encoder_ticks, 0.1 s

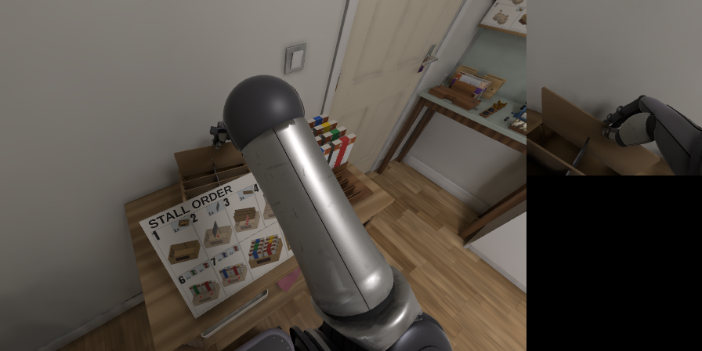R joints 130 -6 -20 85 99 -33 -66, 650 -160 201, 16 44 -88, 98 -18 9, 0, tips 13 33 105, 20 44 106, 5 44 105, -8 36 47. Torso joints 819. Base. Head -29 49. Camera 120 -38 650, 58 -32 -75, -48 -88 0
3526,1976,1820,3017,3177,1669,1299,0,13,33,105,20,44,106,5,44,105,-8,36,47,819,0,0,2048,1722,2602

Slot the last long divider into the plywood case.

3516,1982,1823,3018,3195,1671,1275,0,15,42,102,19,39,104,5,40,103,-8,36,46,819,0,0,2048,1722,2602
